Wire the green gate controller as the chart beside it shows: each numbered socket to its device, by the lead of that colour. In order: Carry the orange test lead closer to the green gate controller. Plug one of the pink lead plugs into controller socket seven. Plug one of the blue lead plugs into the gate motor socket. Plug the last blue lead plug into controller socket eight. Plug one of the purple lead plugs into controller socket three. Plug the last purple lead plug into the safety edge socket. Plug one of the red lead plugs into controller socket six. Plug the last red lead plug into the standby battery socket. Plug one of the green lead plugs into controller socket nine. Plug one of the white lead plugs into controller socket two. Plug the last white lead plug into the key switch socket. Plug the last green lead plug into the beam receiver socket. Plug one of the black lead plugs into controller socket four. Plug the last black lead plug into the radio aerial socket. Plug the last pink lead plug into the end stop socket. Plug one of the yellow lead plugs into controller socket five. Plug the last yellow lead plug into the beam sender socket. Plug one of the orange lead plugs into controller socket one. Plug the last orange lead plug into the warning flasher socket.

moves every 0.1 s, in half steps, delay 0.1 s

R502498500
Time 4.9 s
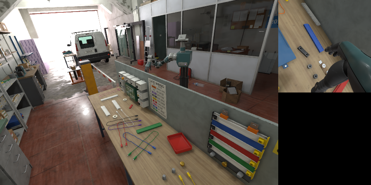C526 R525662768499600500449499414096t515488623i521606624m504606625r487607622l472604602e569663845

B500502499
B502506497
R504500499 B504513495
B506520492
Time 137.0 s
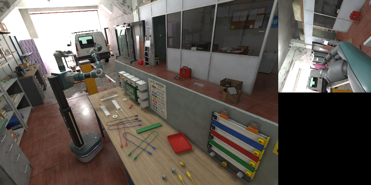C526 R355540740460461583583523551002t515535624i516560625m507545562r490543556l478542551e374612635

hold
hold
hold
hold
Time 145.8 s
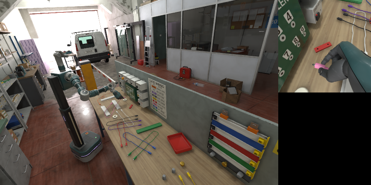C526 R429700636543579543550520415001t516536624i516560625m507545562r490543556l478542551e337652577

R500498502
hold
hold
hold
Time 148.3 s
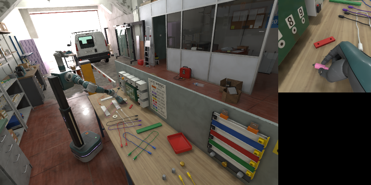C526 R434721637551581530547503412001t515536624i516560625m507545563r490543557l478542551e356637590

Ri501493498
Rt500508497i501491497
Rt500510497i502489497
R498498500500500500500i502489496
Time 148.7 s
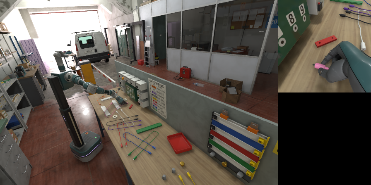C526 R435722638551581530547503412001t516536624i516560625m507545563r490543556l478542551e356640591

Rt500511497
hold
hold
hold
R498498500
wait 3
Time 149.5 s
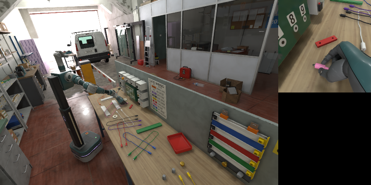C526 R435722638551581530547503412001t515536624i516559625m507545563r490543556l478542551e356640591

Rt501506498i501494498
Rt500501500i500499500
Rt500499500i500501500
Rt500498500i500501500
Rt500498500i500502500
Rt500497500i500502500
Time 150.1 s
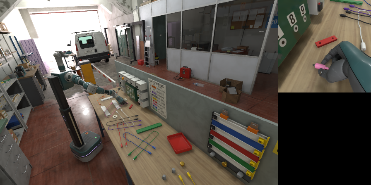C526 R435722638551581530547503412004t515534624i516561625m507545563r490543556l478542551e356640591

Rt500492500i499508500m500500502r500499502l500499501
Rt500492500i499507500m500497505r500498506l501498505
Ri499504500m500499504r500499504l500499504
Rm500499506r500498506l501499506
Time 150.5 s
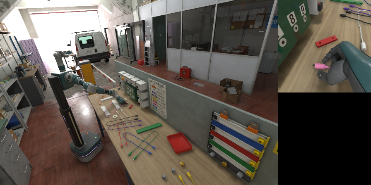C526 R435722638551581530547503412014t515527624i515569626m507544567r490542560l479540554e356640591

Rm500500505r500499505l500499504
Rt500499500m500500505r500498503
R496494499r500500502
R493486497m500500502l501500501
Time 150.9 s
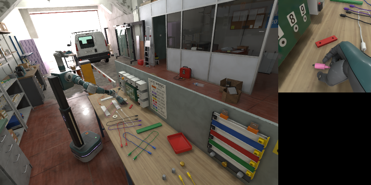C526 R435722638551581530547503412016t515525624i515569626m507543572r490540565l478539559e356640591

R489476494
R482472489
R477470488500500502500e504452491
R471470487e478490467
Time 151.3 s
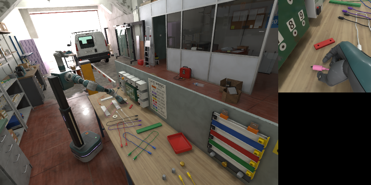C526 R433718637551581530548503412016t515525624i515569626m507543574r490540566l479539559e358632591

R466470480e452526446
R468470479e448536448
R475474484e459530465
R485484495e479516483
